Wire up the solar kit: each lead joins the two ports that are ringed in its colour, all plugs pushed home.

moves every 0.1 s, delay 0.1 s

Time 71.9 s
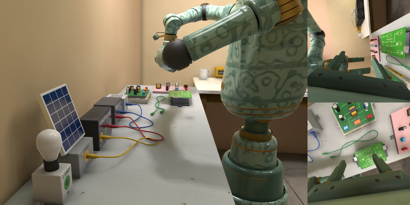C515 R520543589493600502526500596080e573469637 L534537569540526588451587496081e518512451

L517549475482534536500e495476526
L502546470481531533500e496477524
L490541467480527531500e498478523
L480534466479524529500e499480522
L473526467479521527500e500480521
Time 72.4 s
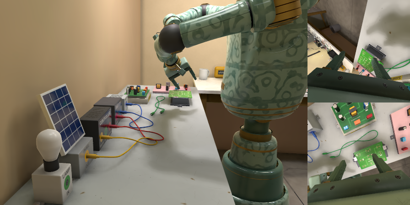C515 R520543589493600502526500596080e573469637 L538561555545579541411544514081e516501463

L470518469480517524500e501482519
L468511472481514522500e502482518
L468505475482512520500e503485517
L470500478484509518500e503488514
L473496482486507515500e503489512
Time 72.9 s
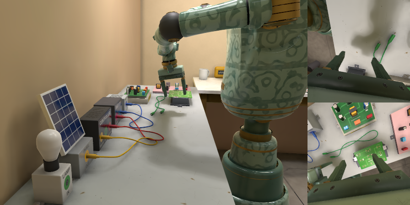C515 R520543589493600502526500596080e573470637 L522569540514599500406514530081e517493471

L477495485488506513500e503490511
L481494488490504511500e503492509
L486494491492502508500e503494508
L490495494495502505500e502496505
L495497497497501503500e501498502
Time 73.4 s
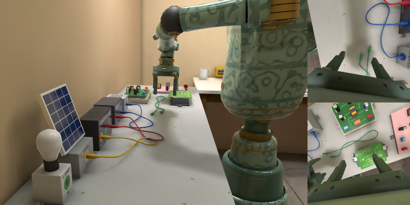C515 R520543589493600502526500596080e573469637 L512566533494598481407501536081e518489476

L498499498499500502500
hold
hold
hold
L498503501500500500460
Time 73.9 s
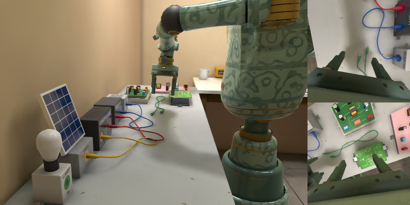C515 R520543589493600502526500596080e573470637 L511566532492597479407500536081e518489476

L494508501500500500460
L489515501500500500460
L486520501500500500484
L486518502
L489514502
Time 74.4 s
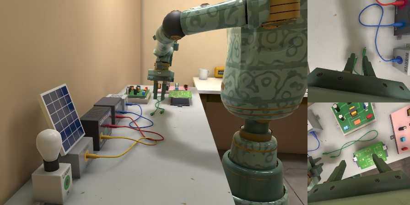C515 R520543589493600502526500596080e573470637 L505574533492597479407500536025e520495478

L493509501
L496506500
L498503500
hold
hold
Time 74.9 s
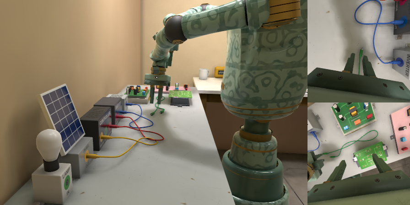C515 R520543589493600502526500596080e573470637 L502577533492597479407500536025e521497479

L501499500
hold
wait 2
L498504499
L496509499
L494515500
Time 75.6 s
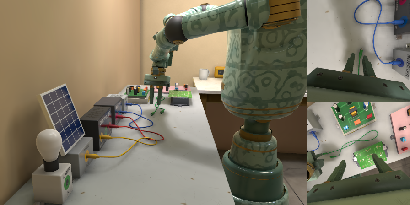C515 R520543589493600502526500596080e573470637 L501579533492597479407500536025e522498480

L493519500501500499500
L496520499
L498517500
L500512500
L501507500
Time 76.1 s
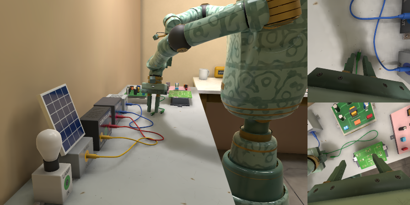C515 R520543589493600502526500596080e573470637 L499589533493598479407501536025e525505482

L500503500
hold
hold
L501499499500500500476
hold
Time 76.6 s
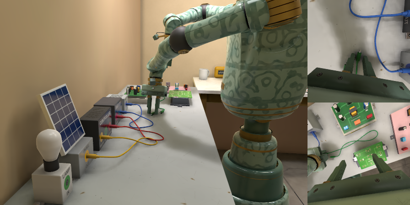C515 R520543589493600502526500596080e573470637 L499589533493598479407501536011e526505483

L500500500
hold
hold
hold
L500494499
L500488498
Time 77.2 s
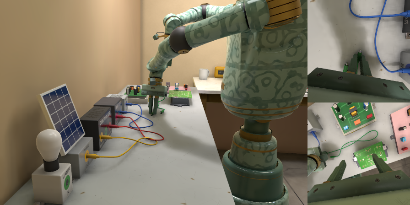C515 R520543589493600502526500596080e573470637 L499589533493598479407501536011e525505482

L498481493500501500500
L497477487500504500500
L493478476500511500500
L490481466499519500500
L488481455499525499500
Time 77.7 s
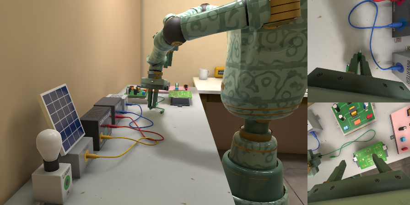C515 R520543589493600502526500596080e573470637 L497579525489598481412500547011e516495469

L486480449500527499500e481477443
L485483445500528499500
L485488443499528499500
L485493442499527499500
L485499443500526499500
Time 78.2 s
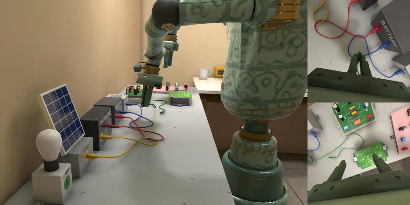C515 R520543589493600502526500596080e573470637 L490570498481597488446500584011e510483438

L485505443500526499500
L486510445500524499500
L486512446500523499500
L487513448500523500500
L488512457500520500500
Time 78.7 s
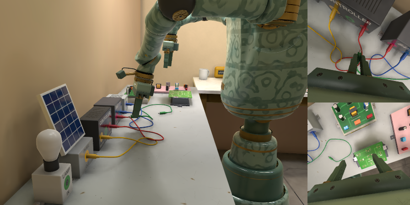C515 R520543589493600502526500596080e573470637 L482575468478598498490500599011e517481411

L488511468500516500500e512509476
L487511482500509500500e507514488
L487511491e502514498
L490508497
L493505499
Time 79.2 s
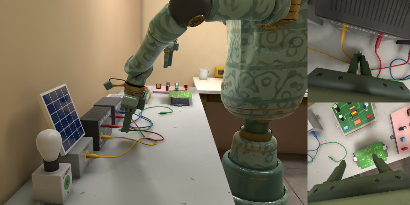C515 R520543589493600502526500596080e573470637 L475581455478598502509500600011e521486405

L496502500
hold
hold
hold
hold
L495499500
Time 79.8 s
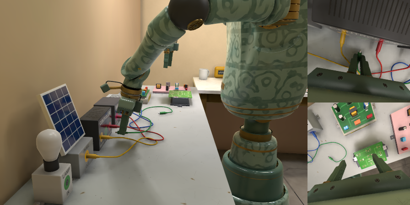C515 R520543589493600502526500596080e573470637 L474582455478597502509500600011e520487406

L489498500
L486498501
L485498501
L487498501
L488499501
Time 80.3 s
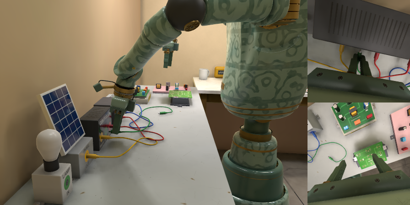C515 R520543589493600502526500596080e573470637 L467581455478598502509500600011e519487409

L488499501
L487499501500501501500
L482499502500501503500
L481499503500500504500
L482499502
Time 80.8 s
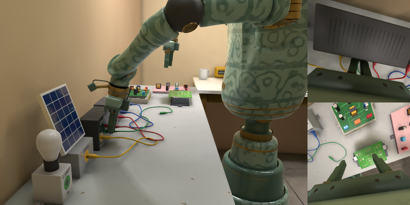C515 R520543588493600502526500596080e573470637 L464581455480598501509501600011e517488412

L483499502
hold
hold
L492499501
L498499501501501505514
